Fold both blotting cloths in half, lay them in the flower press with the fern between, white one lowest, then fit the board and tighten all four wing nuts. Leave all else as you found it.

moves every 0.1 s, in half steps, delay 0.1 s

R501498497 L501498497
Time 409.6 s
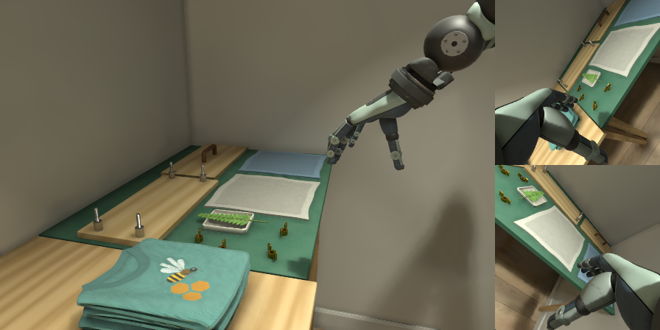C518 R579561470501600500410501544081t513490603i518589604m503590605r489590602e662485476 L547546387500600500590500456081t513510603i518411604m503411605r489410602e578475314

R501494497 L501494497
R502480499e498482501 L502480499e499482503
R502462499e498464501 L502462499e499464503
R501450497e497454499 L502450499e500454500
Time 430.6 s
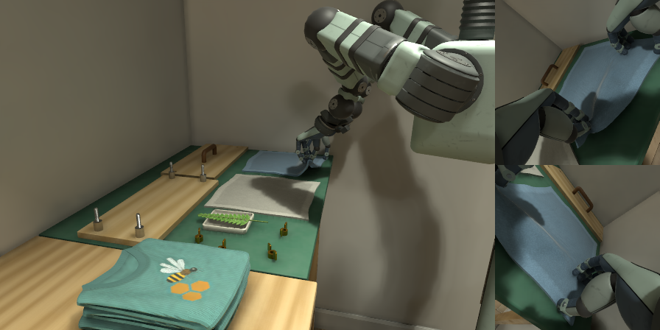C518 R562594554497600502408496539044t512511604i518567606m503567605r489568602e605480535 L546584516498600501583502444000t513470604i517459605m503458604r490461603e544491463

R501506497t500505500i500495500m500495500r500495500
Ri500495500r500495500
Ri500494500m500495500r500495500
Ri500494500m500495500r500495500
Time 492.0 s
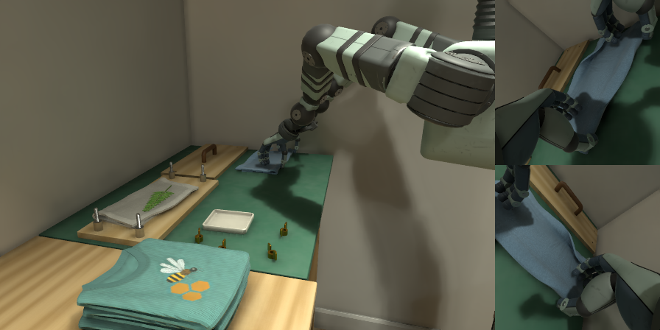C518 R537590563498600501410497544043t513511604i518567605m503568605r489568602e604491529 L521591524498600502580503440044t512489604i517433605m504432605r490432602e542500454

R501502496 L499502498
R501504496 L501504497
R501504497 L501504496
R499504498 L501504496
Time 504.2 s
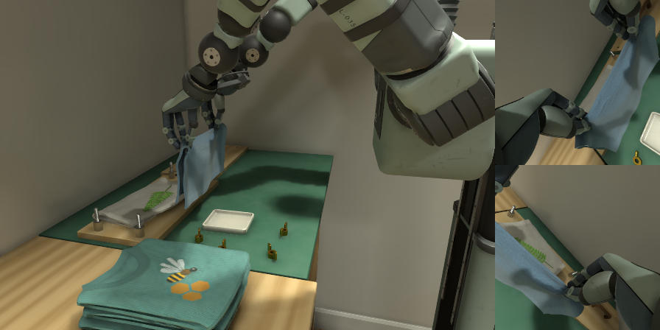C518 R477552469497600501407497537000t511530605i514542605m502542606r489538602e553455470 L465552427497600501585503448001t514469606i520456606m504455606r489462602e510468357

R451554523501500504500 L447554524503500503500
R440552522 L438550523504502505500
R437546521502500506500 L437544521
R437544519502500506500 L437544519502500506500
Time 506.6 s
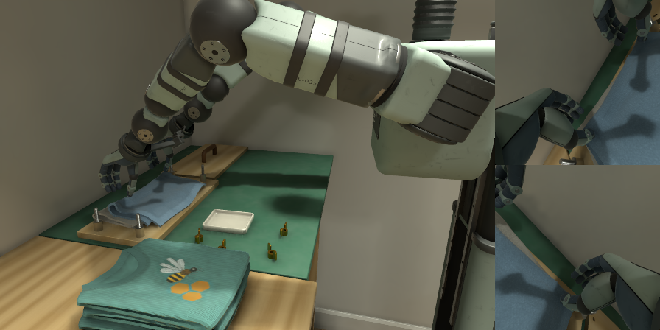C518 R441574480489599504408488537031t512518605i518561606m504561605r489561602e526484473 L429574438490599506584512448030t512482604i517439606m503439605r489439602e494493375

R506458500 L508458498
R504480499 L504478501m500498500
R502492499
hold
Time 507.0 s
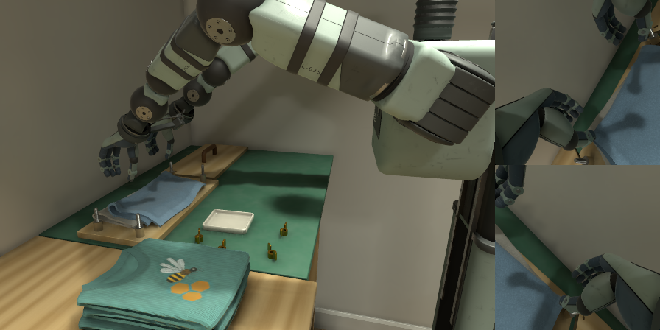C518 R442569479490599504408489537035t512516604i518563605m504563605r489563602e528481473 L430569438491599505585510448034t512484604i517437606m503437605r489436602e496489375

hold
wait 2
R503500501
R505500503 L503498501
hold
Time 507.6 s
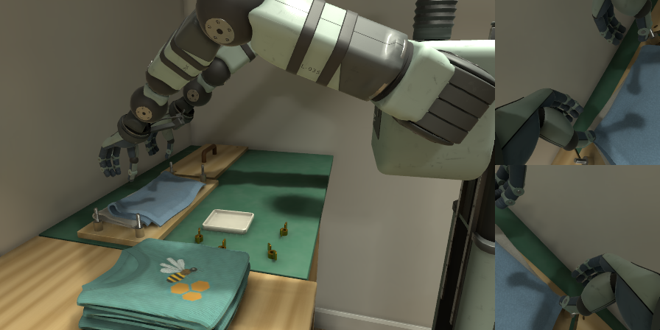C518 R442569480490599504408489537035t512516604i518563605m504563605r489564602e528481473 L430569438491599505585510448034t512484604i517437606m503437605r489436602e496489375

hold
hold
R510498524499498498500 L509494495500504500500
R517498553t501499500i500501500m500501500r500501500 L517490488500510500500
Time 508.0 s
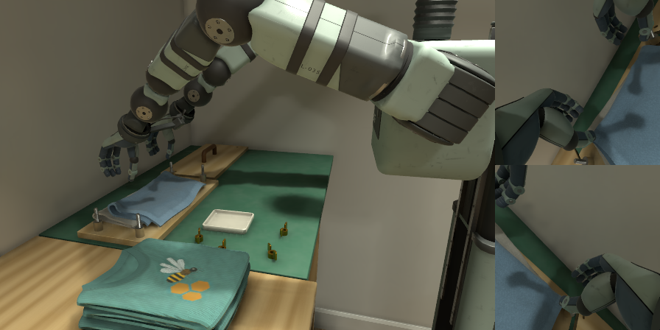C518 R443569481491600504407490536035t512516604i518563605m504563605r489564602e528480474 L431569438491599505584510447034t512484604i517437606m503437605r489436602e496489374

R526496580499496496500 L525486481501514502500
R534496596499496496500 L531482479501516502500
R537494606499496496500t500499500 L530482477501516502500
R537496606497496497500 L530482477503518501500
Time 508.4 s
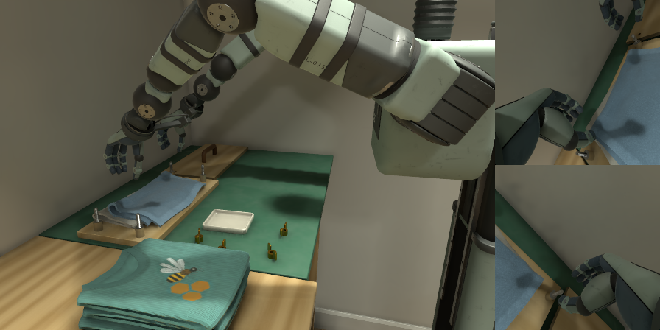C518 R449568501493600503406493534036t513515604i518564605m504564605r489564602e532477487 L436565434491599507577512438034t512484604i517437606m503437605r489436602e498485366

R537498606498496494500 L530482475503518501500
R534496604498496494500t500499500i500501500m500501500r500501500 L530482475501518502500
R534496604499496496500 L532482475501518502500
R536496604499496496500 L532482475503518501500
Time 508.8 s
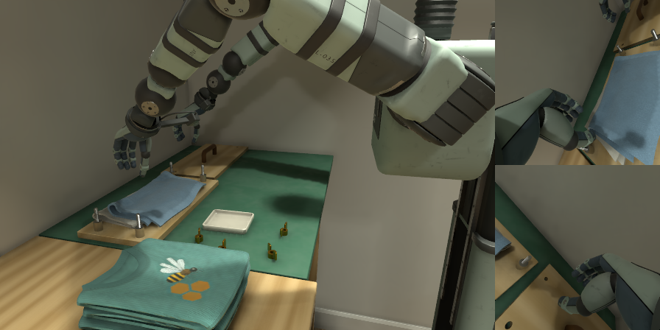C518 R456568523497600501405497531038t513514604i518565605m504565605r489565602e537478501 L442562429490599510568513428034t512484604i517437606m503437605r489436602e500482357

R536496604499496496500 L532482475503518501500e511498456
R533496601499496496500t500499500i500501500r500501500 L531480473503520501500e513500456
R531500587499496496500 L542476467503524501500e519498448
R524504568 L550470458503530501500
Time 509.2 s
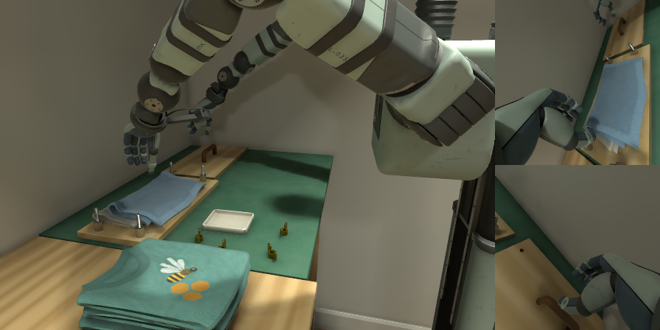C518 R463568545500600499404500528039t513514604i518565605m504565605r489566602e542482512 L450558423491599513556516419034t512484604i517437606m503437605r489436602e504480346

R514506535501498497500 L556466452505534503500
R506508511 L559466449505536503500
R501508497500500500500 L559468449504536501500
R501508497 L554470453503534501500
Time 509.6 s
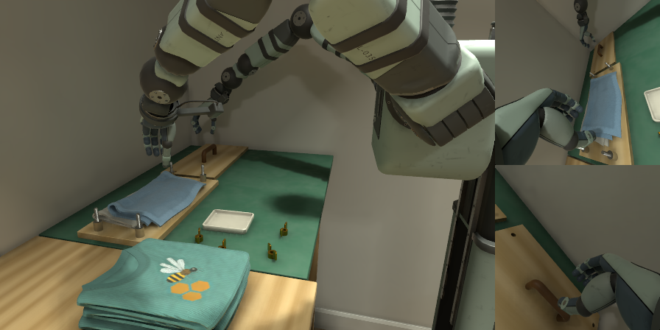C518 R464570549501600500404501527039t513513604i518565605m504565605r489566602e542484515 L462551414493598519533520408034t512484604i517437606m503437605r489436602e513480331

R502508499 L545474464503526501500
R502506499 L534480474502518499500
L518490486499510498500
L507496496500504500500
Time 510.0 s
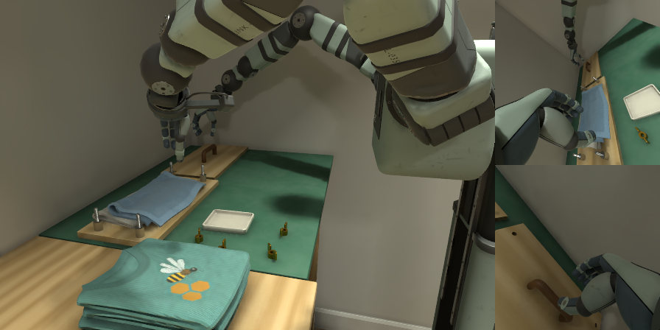C518 R464571549501600499404501527039t513513604i518565605m504565605r489566602e542485515 L469546408496598521519522404034t512484604i517437606m503437605r489436602e518480324

hold
hold
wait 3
R501498497
hold
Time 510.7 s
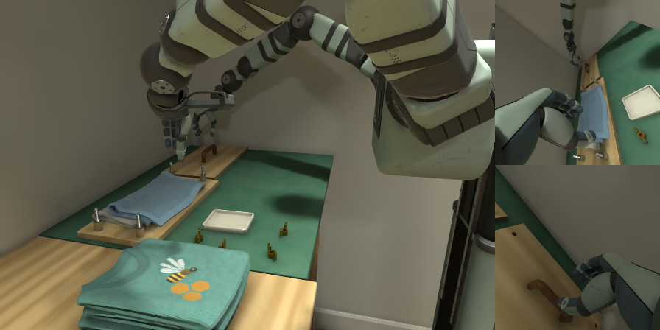C518 R464571549501600499404501527039t513513604i518565605m504565605r489566602e542485515 L469547408496598521519522404034t512484604i517437606m503437605r489436602e518480324

hold
hold
R511520501501502502500 L502498499
R516542503
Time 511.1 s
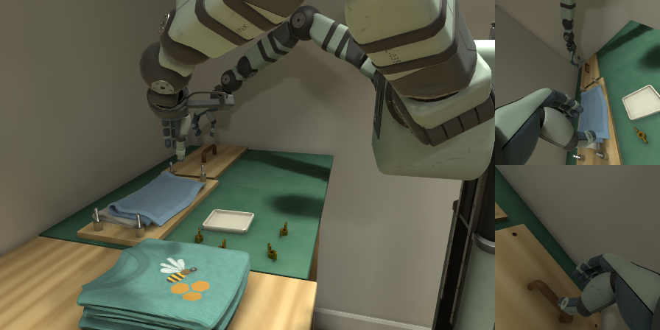C518 R465573549500600500404500528039t513513604i518566605m504565605r489566602e542485515 L469546408496598521519522404034t512484604i517437606m503437605r489436602e518480324

R516558505500502500500
R510562505502502499500
R507558502
R504546499
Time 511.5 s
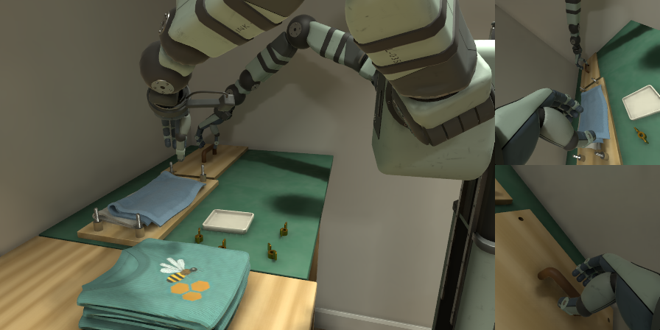C518 R467586550501600500404500529039t513513604i518566605m504565605r489566602e540493517 L469546408496598521519522404034t512484604i517437606m503437605r489436602e518480324

R504524499
R502506499
hold
hold
Rt500502500i500498500m500499500r500498500
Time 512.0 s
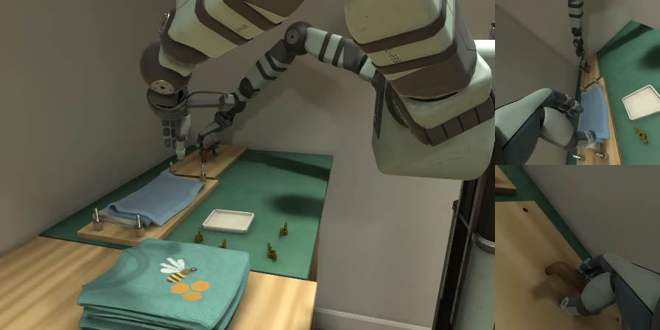C518 R467589550500600500404500529039t513513604i518565605m504565605r489566602e539495518 L469546408496598521519522404034t512484604i517437606m503437605r489436602e518480324

Rt500505500i500495500m500496500r500495500
Ri500495500
Rt500505500i500495500m500496500r500495500
Rt500504500i500495500m500496500r500495500
Rt500504500i500495500m500496500r500495500
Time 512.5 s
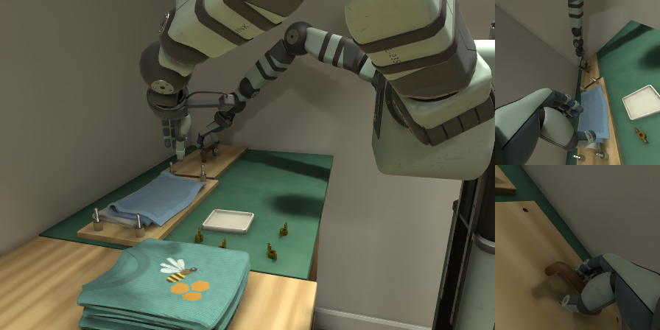C518 R467589550500600500404500529029t513518604i518560605m504561605r489560602e539495518 L469546408496598521519522404034t512484604i517437606m503437605r489436602e518480324

Rt500504500i500495500m500496500r500495500
Rt500504500i500494500m500496500r500495500
Rt500504500i500494500m500496500r500495500
Rt500504500i500494500m500496500r500495500
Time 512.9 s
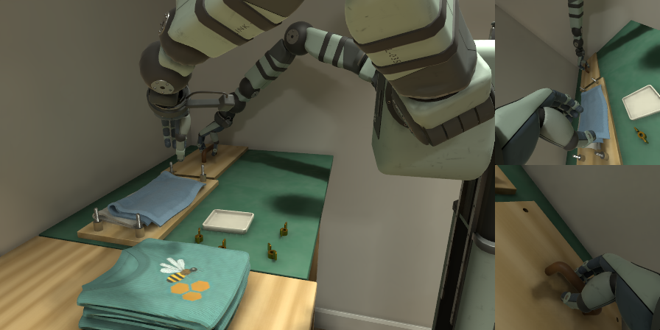C518 R467589550500600500404500529018t513523605i518552606m504555605r489553602e539495518 L469546408496598521519522404034t512484604i517437606m503437605r489436602e518480324

Rt500504500i500494500m500496500r500495500
Rt500504500i500494500m500496500r500495500
Rt500505500i500494500m500496500r500495500
Rt500505500i500497500m500495500r500495500
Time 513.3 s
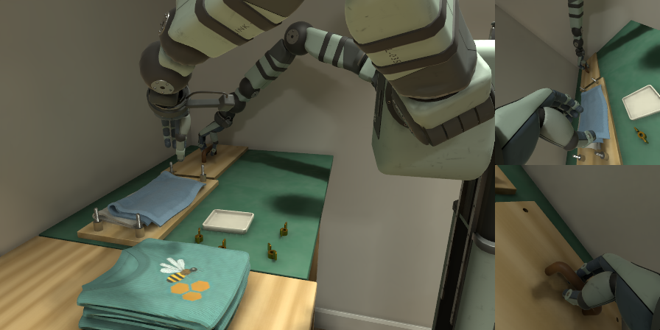C518 R467589550500600500404500529009t513527605i518547606m504551605r489548602e539495518 L469546408496598521519522404034t512484604i517437606m503437605r489436602e518480324

Rt500505500i500498499m500495500r500495500
Rt500505500m500495500
Rt499500500m500495500r500499500
Rt500506498i499494498m500499499r501497499
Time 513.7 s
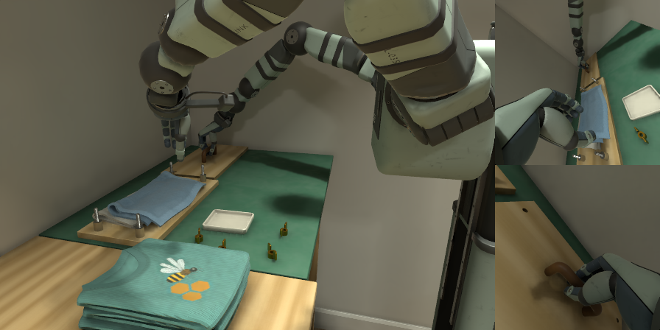C518 R467589550500600500404500529001t513532605i518547606m504545605r489545603e539495518 L469546408496598521519522404034t512484604i517437606m503437605r489436602e518480324

Rt502518493i499486495m500497498r501495498
Rt504528485i498481491m500495496r501493497
R504494499t504530483i498480490m500494496
R504474499i497480490m500495497r501494497
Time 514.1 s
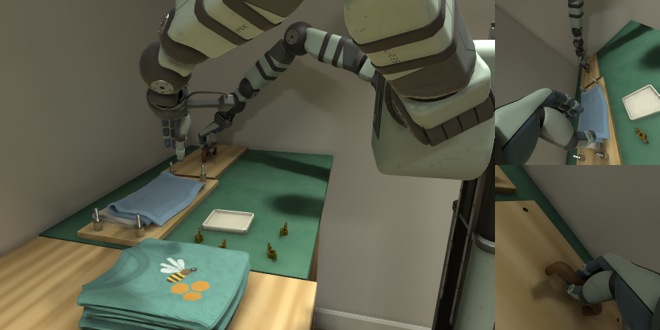C518 R467590550501600500404501529000t513536603i519544605m504541603r489543602e539495518 L469547408496598521519522404034t512484604i517437606m503437605r489436602e518480324

R502452499501500502500t503526485
R501430497
R503416497
R501410497
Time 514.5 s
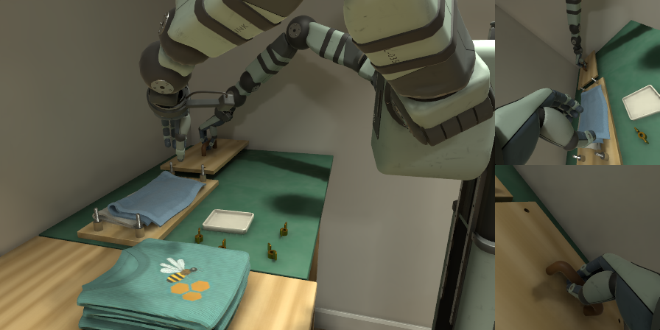C518 R467577550500600500404500529000t513537603i518544605m503540602r489542602e542487516 L469546409496598521519522404034t512484604i517437606m503437605r489436602e518480324

R501416497
R501432497
R502450499
R504472499
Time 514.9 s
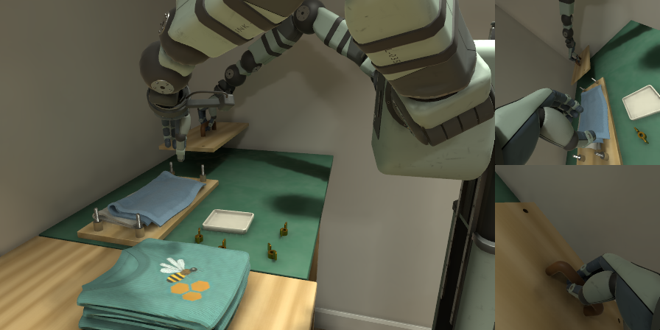C518 R467565550500600500404500529000t513537603i518544605m503540602r489542602e546479514 L469546408496598521519522404034t512484604i517437606m503437605r489436602e518480324

R504486499
hold
hold
R496494476
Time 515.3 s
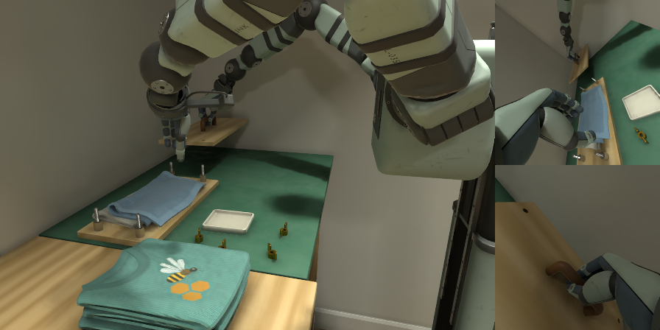C518 R467563550500600500404500529000t513537603i518544605m503540602r489542602e546478514 L469546409496598521519522404034t512484604i517437606m503437605r489436602e518480324

R492494450501500502500
R485494421
R481494403501500502500
R478494396501500502500
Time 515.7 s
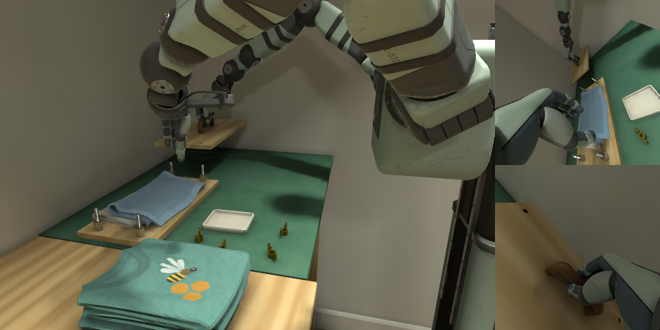C518 R464563538499600500404499529000t513537603i518544605m503540602r489542602e544474507 L469546409496598521519522404034t512484604i517437606m503437605r489436602e518480324

R478494396
R479494397499500503500
R479494397
R480496399
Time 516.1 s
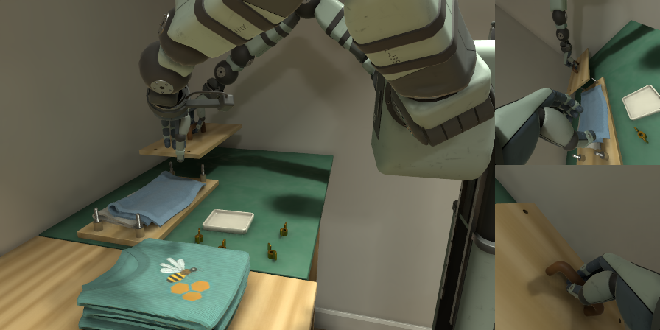C518 R459563516498600500404498529000t513537603i518544605m503540602r489542602e540471495 L469547408496598521519522404034t512484604i517437606m503437605r489436602e518480324

R479496397
R479496397t504525486i498479490
R481494397
R480494399
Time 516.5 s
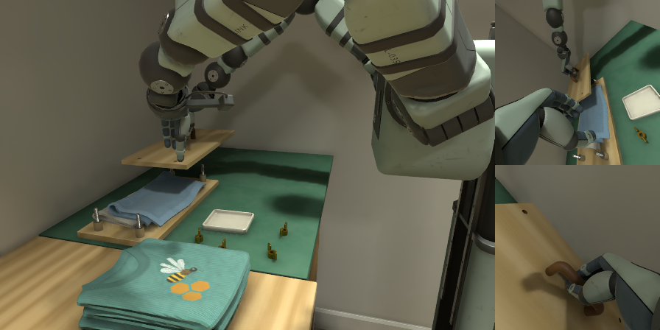C518 R454563494498600500404498529000t513537603i518544606m503540602r489542602e536471482 L469547408496598521519522404034t512484604i517437606m503437605r489436602e518480324

R480494399501498502500
R480494399
R480494399
R481496399e481526454
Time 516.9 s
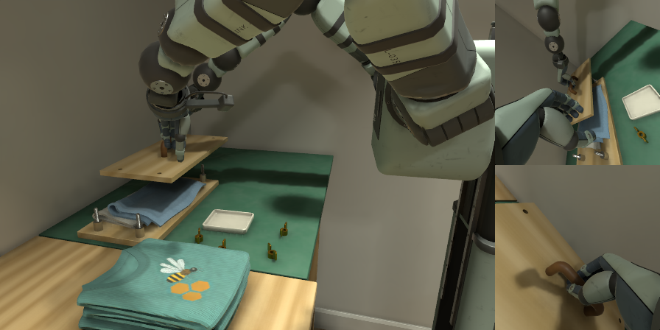C518 R450563472498600500404498528000t513536603i518544606m503540602r489541602e533473469 L469547408496598521519522404034t512484604i517437606m503437605r489436602e518480324

R483498404e478532471
R488510430e476538485
R492526456499500503500e475540494
R498534482e476538504
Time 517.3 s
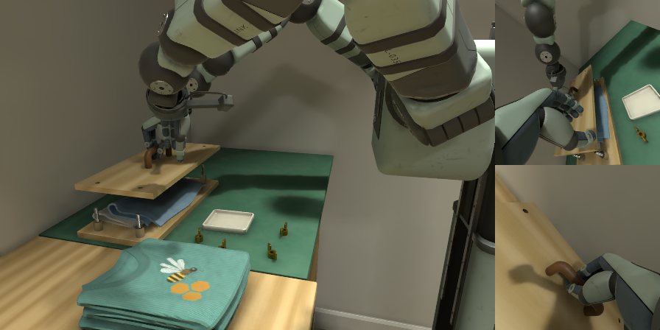C518 R446565454498600500404498528000t513536603i518545606m503540602r489541602e529480465 L469547408496598522519522404034t512484604i517437606m503437605r489436602e518480324

R501532496
R503518501500500500500
R504502501
Ri498478489
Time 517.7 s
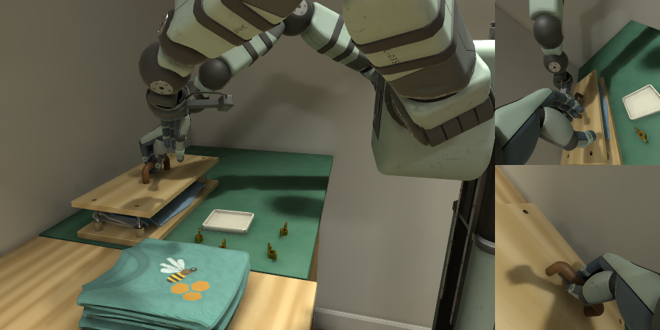C518 R445571453497600500404497529000t513536603i518545606m503539602r489541602e526484466 L469547408496598521519522404034t512484604i517437606m503437605r489436602e518480324

hold
hold
hold
R503496503
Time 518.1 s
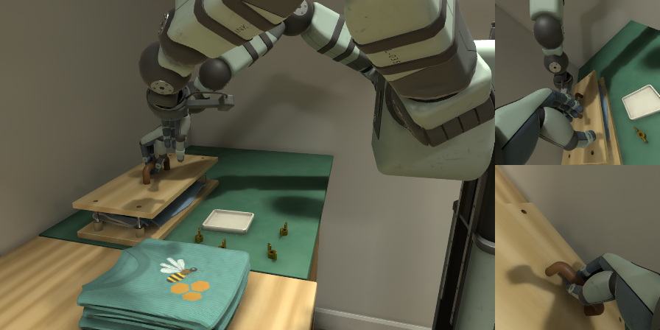C518 R445571453497600500404497528000t513536603i518544606m503539602r489541602e526484466 L469547408496598521519522404034t512484604i517437606m503437605r489436602e518480324

R504496505
hold
hold
hold
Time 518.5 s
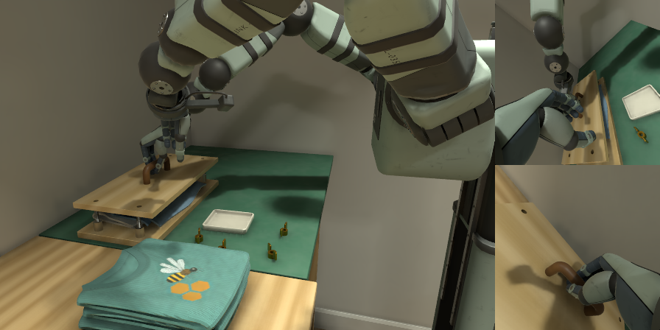C518 R445571453497600500404497528000t513536603i518544606m503539602r489541602e526484466 L469547408496598521519522404034t512484604i517437606m503437605r489436602e518480324

R503494501
hold
R501496504
R501496504500502500500
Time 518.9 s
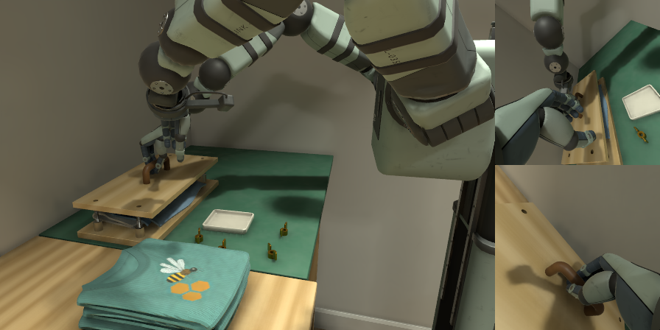C518 R445572453497600500404497528000t513536603i518544606m503539602r489541602e526484466 L469547408496598521519522404034t512484604i517437606m503437605r489436602e518480324

R501496504
R501496504
R501496504
hold
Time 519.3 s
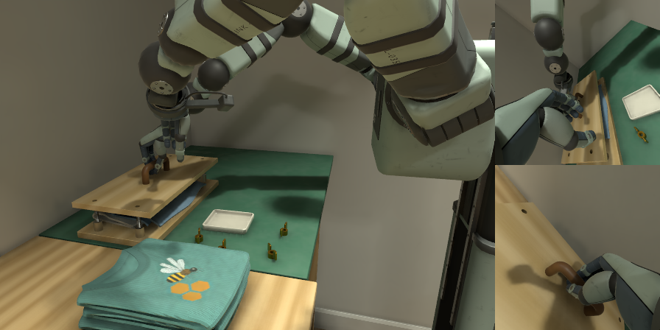C518 R444572454497600500404498529000t513536603i518544606m503539602r489541602e526484466 L469547408496598521519522404034t512484604i517437606m503437605r489436602e518480324

R503496503
hold
hold
Rt504525487i498478488
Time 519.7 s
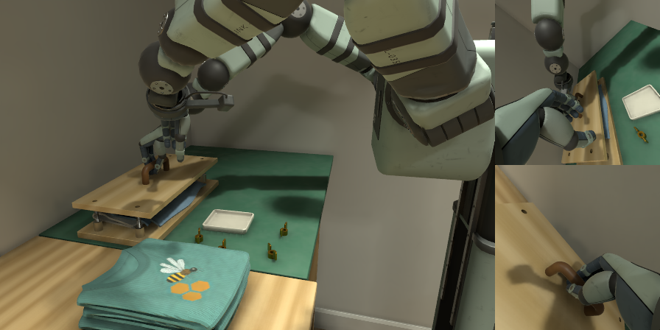C518 R444572454497600500404497529000t513536603i518544606m503539602r489541602e526484466 L469547408496598521519522404034t512484604i517437606m503437605r489436602e518480324

hold
hold
R504494501
hold
R504492499
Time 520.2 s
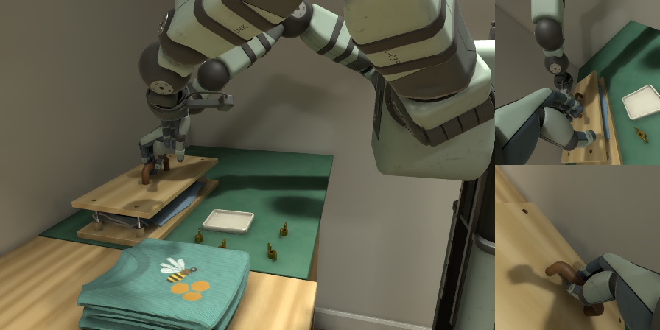C518 R445572454497600500404498529000t513536603i517543605m503539602r489541602e526484466 L469547408496598521519522404034t512484604i517437606m503437605r489436602e518480324

hold
hold
hold
R503496503497500499500
R503498503
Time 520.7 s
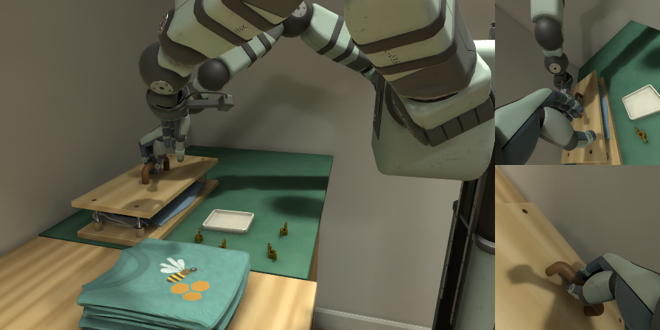C518 R445572454498600499404498529000t513536603i517543605m503539602r489541602e526484467 L469547408496598522519522404034t512484604i517437606m503437605r489436602e518480324

R503498503
R503498503
R503498501499500498500
R504500501
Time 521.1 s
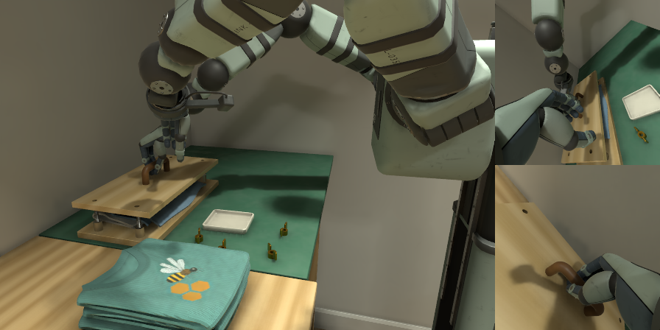C518 R445573454498600498404499529000t513536603i517543605m503539602r489541602e526485467 L469547408496598521519522404034t512484604i517437606m503437605r489436602e518480324

R505502503
R503504503
R503502501
R503502501
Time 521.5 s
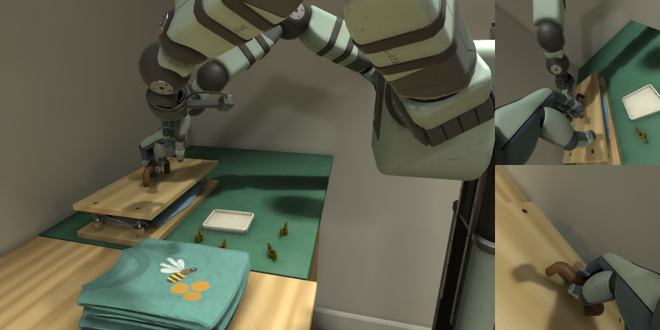C518 R445574454499600498404500529000t513536603i517543605m503539602r489541602e525486467 L469547408496598521519522404034t512484604i517437606m503437605r489436602e518480324

R504504501
R504506501
R504506501
R503506501
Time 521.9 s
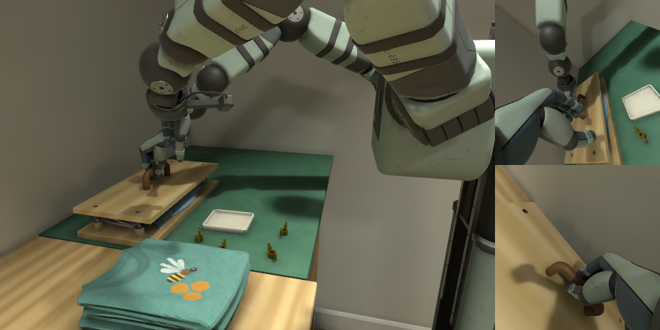C518 R445576454499600498404500529000t513536603i517543605m503539602r489541602e525487467 L469547408496598521519522404034t512484604i517437606m503437605r489436602e518480324

R503508501
R503508501
R503506503
R505504503
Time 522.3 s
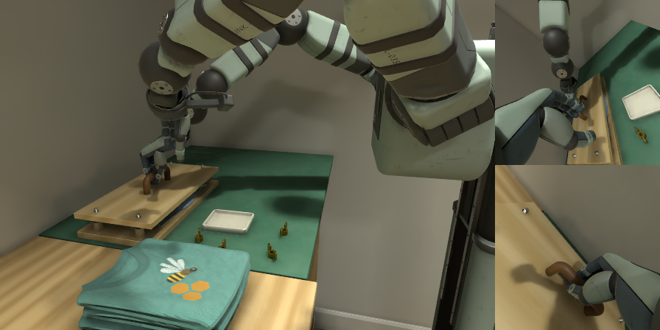C518 R445579454499600498404500529000t513536603i517543605m503539602r489541602e524489467 L469547408496598521519522404034t512484604i517437606m503437605r489436602e518480324

R504506501
R504506501
R504504501
R504502501
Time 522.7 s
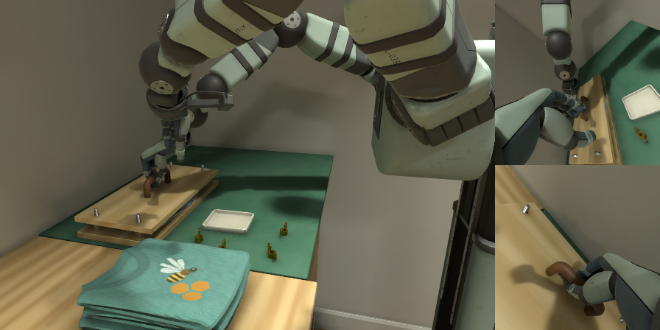C518 R445581454499600498404499529000t513536603i517543605m503539602r490541601e523490467 L469546408496598521519522404034t512484604i517437606m503437605r489436602e518480324

hold
hold
R503494501
hold
R503496501
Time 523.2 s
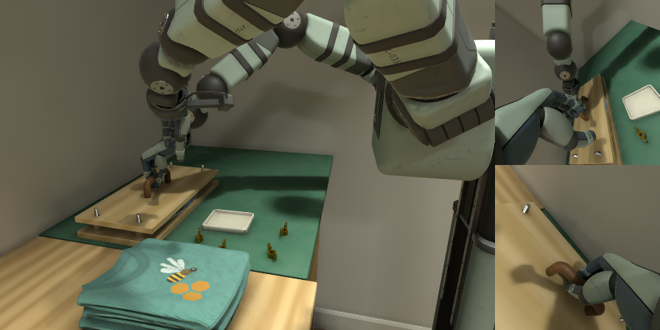C518 R445581454499600498404500529000t513536603i517543605m503539602r490541601e523490467 L469547408496598522519522404034t512484604i517437606m503437605r489436602e518480324

hold
R503494501
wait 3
Ri499480489
Rt504524487
Rt505524487r500498499
Rt505523487i500481490
Ri499481490
R503498501t503514493i500489495m500499499r501498499
Rt500501499i501500500m500499500r500499500
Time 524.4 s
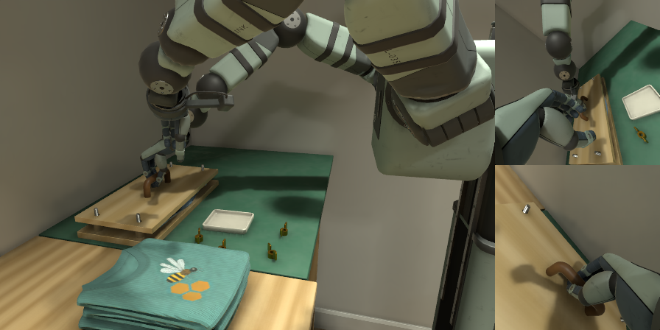C518 R445581454499600498404500529000t513536603i518543605m503539602r489541601e523490467 L469546408496598522519522404034t512484604i517437606m503437605r489436602e518480324

Rt499498500i500503501m500501500r500501500
Rt499498499i500503500
Rt499498500m500502500r500501500
Ri500501500m500502500r500502500
Rt499496500i499504500m500505500r500505500
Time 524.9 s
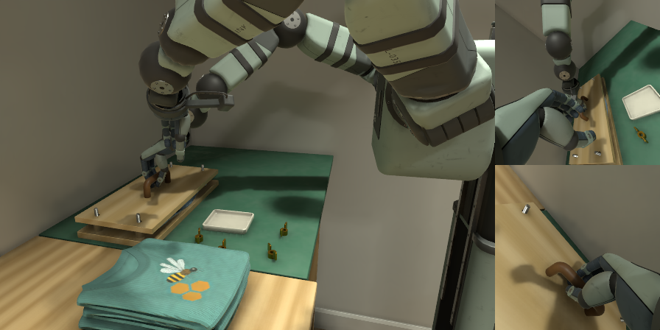C518 R445581454499600498404500529000t512532602i518546605m503540602r489542602e523490467 L469547408496598522519522404034t512484604i517437606m503437605r489436602e518480324

Rt500491501i499508500m500511502r500512500
Rt500488501i500511500m500515503r500514500
Rt500486502i500513501m500516503r501510500
Rt500487501i501512501m500514502r500513500
